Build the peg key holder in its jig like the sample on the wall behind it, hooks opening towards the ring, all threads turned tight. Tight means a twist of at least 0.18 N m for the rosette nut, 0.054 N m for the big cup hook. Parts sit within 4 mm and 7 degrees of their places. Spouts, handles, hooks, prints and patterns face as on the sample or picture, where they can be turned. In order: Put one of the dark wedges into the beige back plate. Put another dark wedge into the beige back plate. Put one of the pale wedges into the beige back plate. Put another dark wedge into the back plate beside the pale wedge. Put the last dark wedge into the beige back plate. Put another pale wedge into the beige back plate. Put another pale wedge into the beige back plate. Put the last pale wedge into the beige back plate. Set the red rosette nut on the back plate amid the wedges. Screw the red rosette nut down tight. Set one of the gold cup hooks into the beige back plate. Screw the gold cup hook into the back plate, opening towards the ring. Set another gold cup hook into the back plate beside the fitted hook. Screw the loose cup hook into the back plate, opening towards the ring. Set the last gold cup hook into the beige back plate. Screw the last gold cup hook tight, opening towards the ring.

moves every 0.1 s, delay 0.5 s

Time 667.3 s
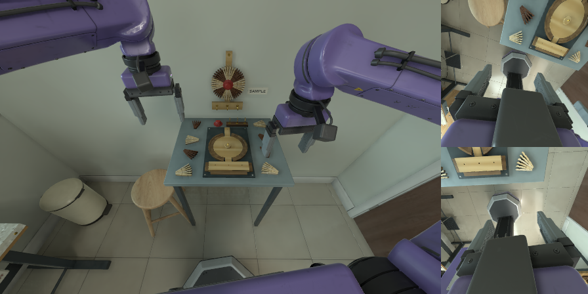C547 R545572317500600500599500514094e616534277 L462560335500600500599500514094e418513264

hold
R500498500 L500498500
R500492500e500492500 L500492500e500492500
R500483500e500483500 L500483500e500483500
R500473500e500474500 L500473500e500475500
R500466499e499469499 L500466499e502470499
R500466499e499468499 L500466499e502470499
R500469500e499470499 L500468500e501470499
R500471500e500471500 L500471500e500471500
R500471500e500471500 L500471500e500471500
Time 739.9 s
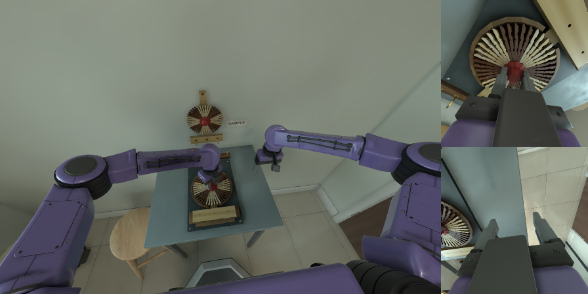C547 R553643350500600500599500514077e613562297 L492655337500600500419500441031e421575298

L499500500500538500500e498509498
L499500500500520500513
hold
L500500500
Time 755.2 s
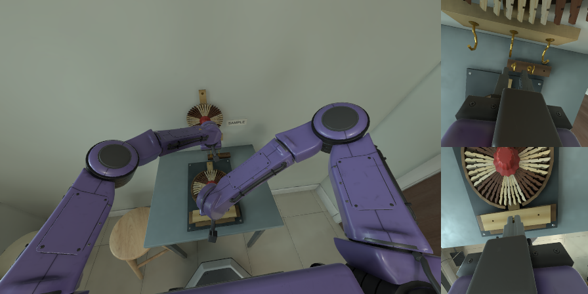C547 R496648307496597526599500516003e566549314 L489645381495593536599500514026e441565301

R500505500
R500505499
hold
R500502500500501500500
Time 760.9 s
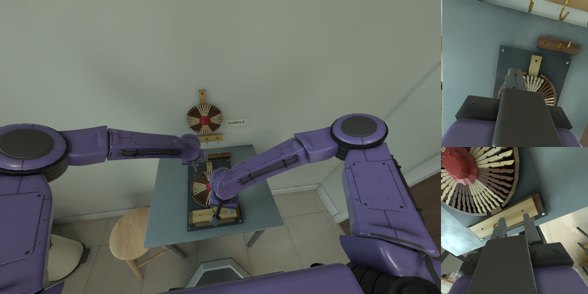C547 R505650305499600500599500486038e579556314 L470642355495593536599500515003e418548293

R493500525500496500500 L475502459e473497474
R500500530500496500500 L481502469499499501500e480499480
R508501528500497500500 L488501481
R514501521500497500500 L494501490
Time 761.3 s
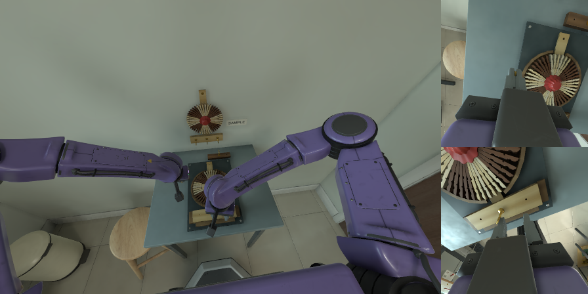C547 R501650300500600500600500490038e575556315 L457642335495593536599500515003e403541282

R518501509500496500500
R518500497500496500500e518500496
R515500485500496500500e514501497
R510500476500496500500e507500498
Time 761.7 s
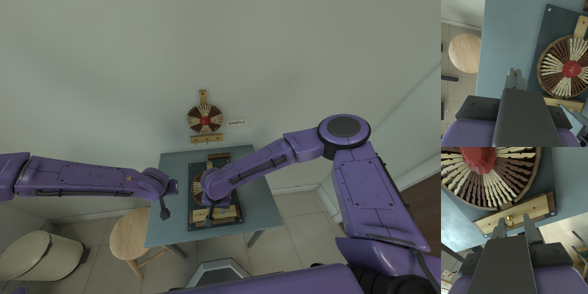C547 R499650308500600500600500495038e573557316 L450642322495593536599500516003e394540273

R502500473500496500500e498499500
R494500473500496500500e489498502
R487500481500496500500e485500504
R483500491500497500500
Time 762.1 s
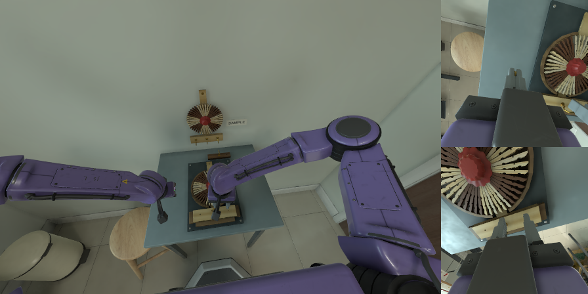C547 R504650310500600500600500499038e578558315 L449642320494593535599500517003e392539271

R483501503500496500500 L500500500
R484501515500496500500
R489501523500496500500
R496500529500496500500e503507501
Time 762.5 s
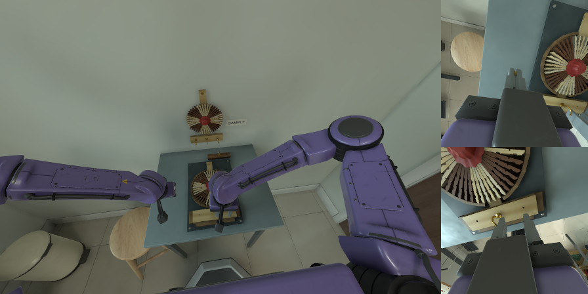C547 R504650303500600500600500503038e579558315 L448642320494593535599500517003e392539271

R504500528500496500500
R511500522
R516500511500497500500
R518500499500497500500
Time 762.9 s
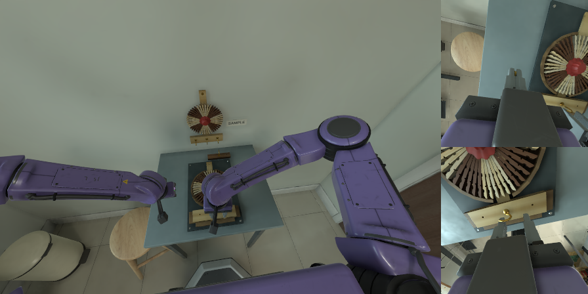C547 R499651303500600500600500507038e574558316 L449642320494593535599500517003e392540272

R517500488500496500500
R513501478500496500500e511499497
R506501473500496500500e503499499
R498500473500496500500e495500501
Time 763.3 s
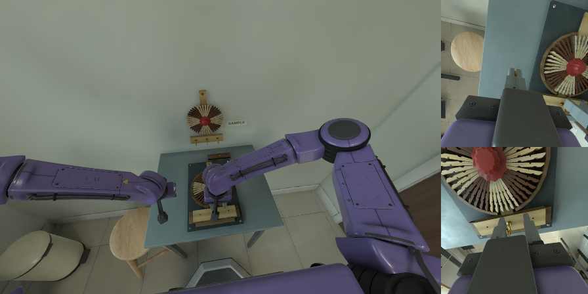C547 R500651311500600499599500511039e576560316 L449643320494593535599500517003e392540272

R491500479500496500500
R485500489500496500500
R482501501500496500500
R481500512500496500500
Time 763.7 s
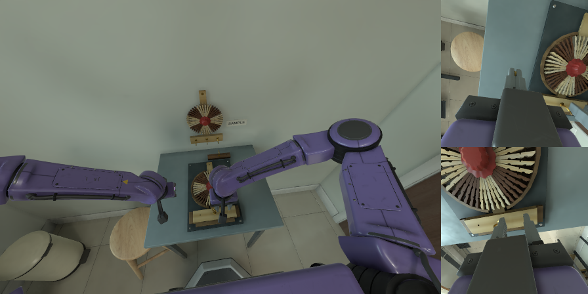C547 R505651308500600500599500515038e580560314 L448643320494593535599500517003e392540272

R483500517500493500500
R487500515500486500500e492507502
R490500509500480500500e495510502
R493500501500476500500e497510502
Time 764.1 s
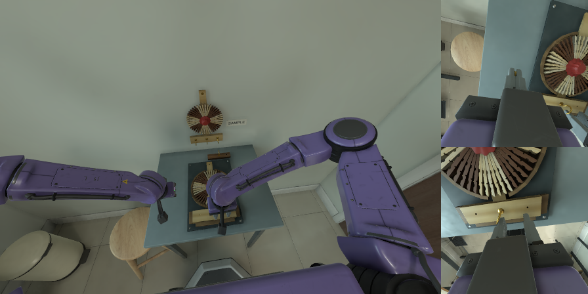C547 R503651302500600500598500519038e578559315 L448642320494593535599500517003e392539272

R495499498500475500500
R497500497500475500500
R499500498500479500500
hold
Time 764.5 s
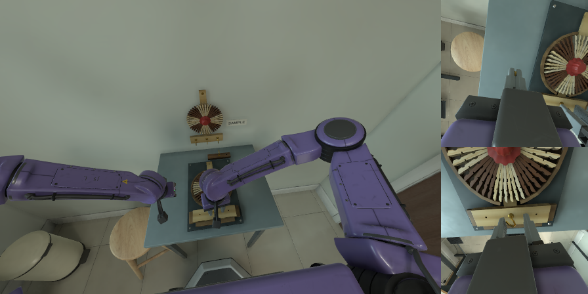C547 R498651306500600500596500529038e573560316 L449642320494593535599500517003e392539271

hold
hold
R500500500
hold
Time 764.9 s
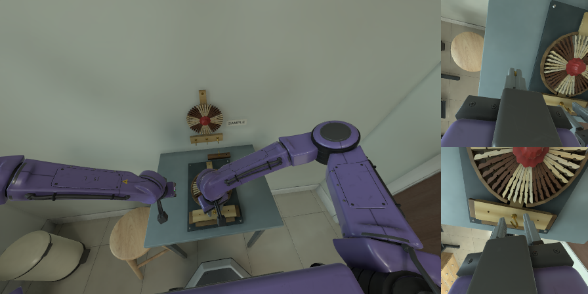C547 R496651306500600500585500553038e572563317 L449642320494593535599500517003e392540272

hold
R500500500500500500462
hold
R500500500
hold
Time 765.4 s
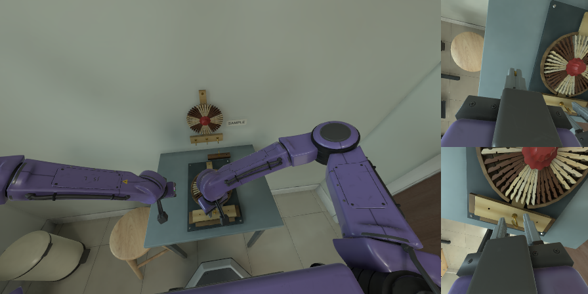C547 R496651306500600500580500560038e572563317 L449642320494593535599500517003e392540272

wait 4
R500500500500503500500
R500500500500509500500e501500500
R500500500500516500500
R500500500500524500500
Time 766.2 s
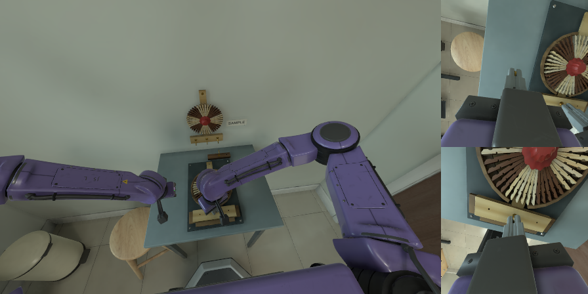C547 R496651306500600500580500560003e572563317 L449642320494593535599500517003e392540272

R500500500500529500500e496493499
R500500500500531500500
R500500500500530500500e497493499
R500500500500527500500
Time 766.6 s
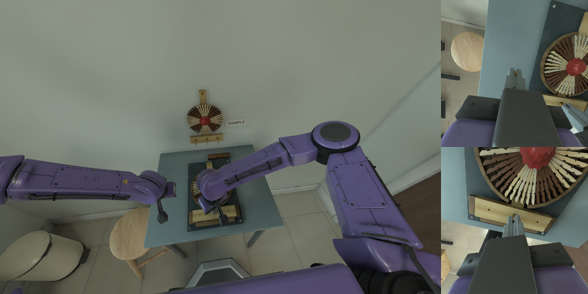C547 R496651306500600500583500556003e572563317 L449642320494593535599500517003e392539272

R500500500500520500500
R500500500500512500500
hold
hold
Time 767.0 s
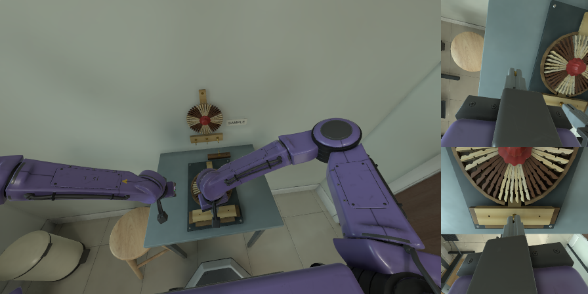C547 R496651306500600499596500529003e571561316 L449642320494593535599500517003e392539271

hold
R500500500500503501500
hold
hold
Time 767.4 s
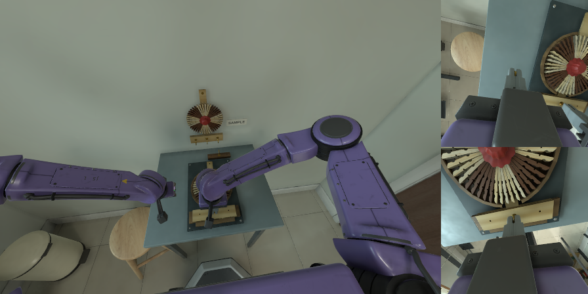C547 R496651306501600500599499510004e570559316 L449642320494593535599500517003e392539271

R500500500500503501522
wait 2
R500500500500501501500
R500499500
R500496500e503501500
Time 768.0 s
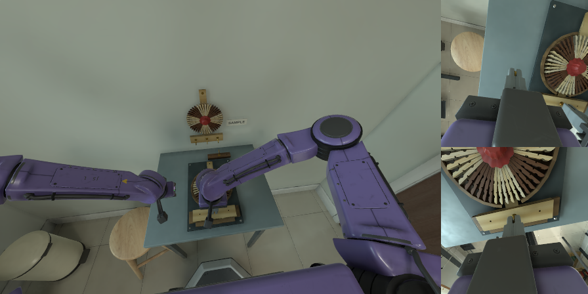C547 R496651306501600500600499509004e570558316 L449642320494593535599500517003e392539271

R500491500e502498499
R500485501e505495499
R500480503
R500478511501500500500
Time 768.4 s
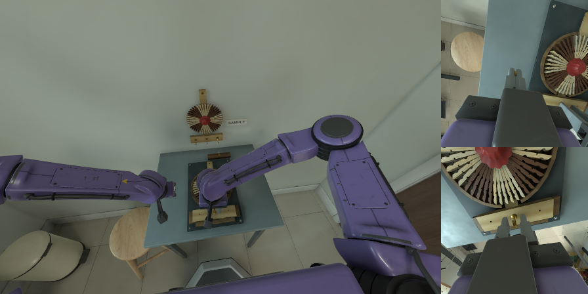C547 R496651306500600500600500507026e570558316 L449642320494593535599500517003e392539271

R501480523502499500500 L501500499
R503486540504499500500e509498498 L506500497
R504492556505498501500e509504499 L513500493
R505497570507498501500e509508500 L525500488
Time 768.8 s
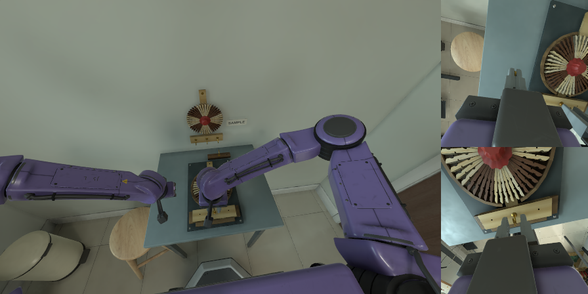C547 R496648306500600500600500507026e571558316 L449642320494593535599500517003e392540271

R505499581508498501500e505510501 L536500483
R506499589509498501500e500515503 L546500478
R506499594510498501500e495517504 L553501474
R507499595510498501500e492517504 L555504473
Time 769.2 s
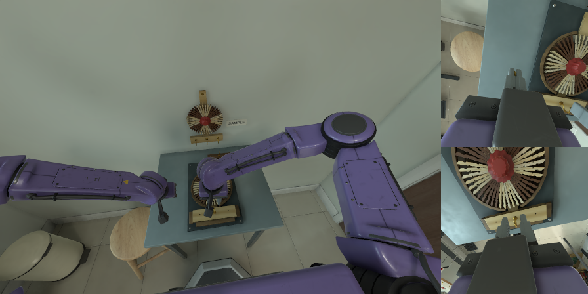C547 R496643314500600503600500508026e574555315 L449643320494593535599500517003e393540272

R507500592510498501500e486520505 L553508474
R506501586509498501500e483519504 L545511478
R505503577508498501500e479520504 L536512482
R504506562507498500500e479518503 L523511488
